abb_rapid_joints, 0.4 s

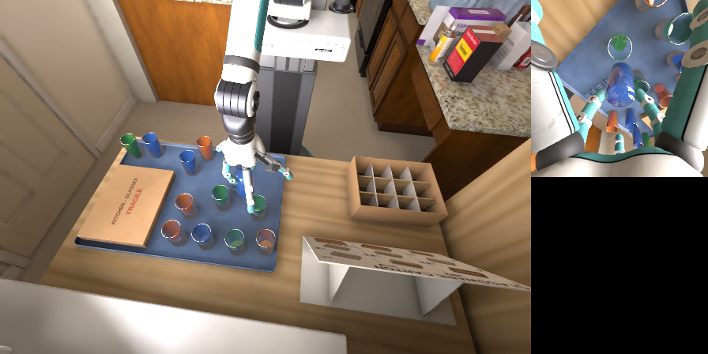R joints 6 38 99 2 41 83, 614 -50 1000, 2 3 -100, -2 -100 -3, 158, tips 0 -118 127, 111 -36 129, 20 26 152, -69 95 129, -28 -9 153. Torso joints 806. Base. Camera 986 47 1552, -56 -6 -83, -14 99 2
MoveAbsJ [6.0,38.4,99.3,2.5,41.4,83.2], vmax, fine, tool0;
g_MoveTo 158.1;
Set_thumb [0.0,-118.4,126.9];
Set_index [111.5,-36.0,129.5];
Set_middle [19.6,26.2,152.3];
Set_ring [-69.0,94.6,129.4];
Set_little [-28.1,-9.1,153.3];
Set_torso [805.8];
Set_base [0.0,0.0,0.0];

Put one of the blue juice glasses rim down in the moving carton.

MoveAbsJ [-6.3,37.5,101.2,1.9,40.4,100.9], vmax, fine, tool0;
Set_thumb [0.0,-118.5,126.8];
Set_index [111.4,-36.0,129.5];
Set_middle [16.2,23.1,151.1];
Set_ring [-69.4,95.1,128.8];
Set_little [-23.9,-6.7,152.0];
